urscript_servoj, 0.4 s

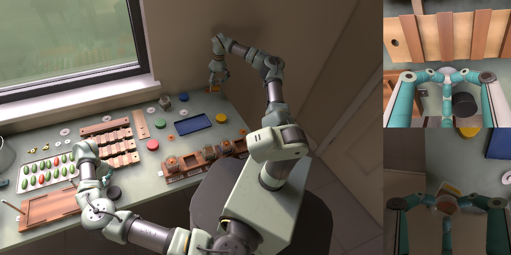R joints 119 69 -116 69 -120 116 112, 462 -593 133, 0 -1 -100, 89 46 0, 45, tips 0 -33 136, 25 14 132, -26 14 132. L joints 88 18 -93 57 -122 103 -96, 638 154 8, 0 0 -100, -21 -98 0, 12, tips 0 15 132, 12 -7 132, -12 -7 132. Torso joints 259. Base. Camera 73 360 929, 32 -56 -76, -86 -50 1
servoj([2.0692, 1.2097, -2.0210, 1.2017, -2.1001, 2.0213, 1.9504]) # right
rq_move(175) # right
set_thumb([0.000, -0.033, 0.136]) # right
set_index([0.025, 0.014, 0.132]) # right
set_middle([-0.026, 0.014, 0.132]) # right
servoj([1.5303, 0.3228, -1.6221, 0.9873, -2.1277, 1.7956, -1.6777]) # left
rq_move(233) # left
set_thumb([0.000, 0.015, 0.132]) # left
set_index([0.012, -0.007, 0.132]) # left
set_middle([-0.012, -0.007, 0.132]) # left
set_torso([0.259])
set_base([0.000, 0.000, 0.0000])

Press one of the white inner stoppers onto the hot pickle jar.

servoj([2.1203, 1.2490, -2.0067, 1.4667, -2.1176, 2.0628, 1.9317]) # right
rq_move(202) # right
set_thumb([0.000, -0.016, 0.126]) # right
set_index([0.010, 0.006, 0.125]) # right
set_middle([-0.010, 0.003, 0.123]) # right
servoj([1.6100, 0.3269, -1.6273, 0.9978, -2.1161, 1.8786, -1.5969]) # left
rq_move(255) # left
set_thumb([0.000, 0.011, 0.129]) # left
set_index([0.006, -0.003, 0.128]) # left
set_middle([-0.006, -0.003, 0.128]) # left
set_base([0.000, 0.000, 0.0005])
